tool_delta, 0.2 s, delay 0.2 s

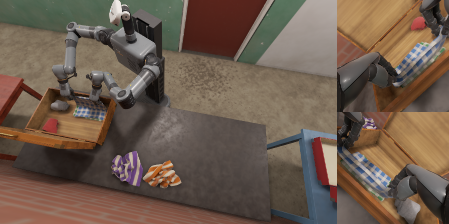R -706 1100 586, 0 100 1, 0 1 -100, 0, tips 16 37 124, 24 51 125, 6 54 126, -13 48 121. L -514 1101 555, 0 100 2, 34 -2 94, 0, tips 15 -41 123, 24 -52 125, 6 -55 125, -13 -48 121. Base. Camera 1999, 2 92 39, 100 -3 0

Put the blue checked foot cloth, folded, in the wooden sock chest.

R501513502504501500500t507543476i498474486m500485492r500500500 L496493502495501500500t509461477i498526486m500515492r499500500 B500500500
